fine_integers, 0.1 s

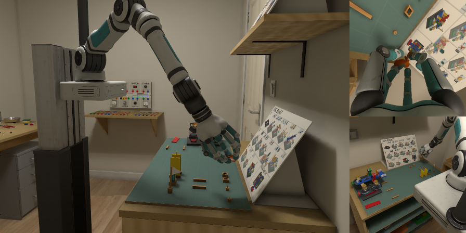R 679 -347 997, 55 9 -83, 82 -26 51, 41, tips 0 -29 147, 17 -5 150, 17 23 146, -17 23 146, -15 -4 149. Base. Camera 600 -1149 1245, -12 98 -15, 99 12 1
67930,-34737,99730,21719,17076,7337,4108,0,-2854,14654,1652,-510,14963,1707,2308,14626,-1697,2275,14610,-1539,-355,14886,0,0,0

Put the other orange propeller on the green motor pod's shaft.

67388,-28437,101698,24195,15814,8738,4175,0,-2824,14610,1083,-518,14743,1712,2305,14621,-1704,2274,14605,-1106,-249,14707,-8,-1,-1
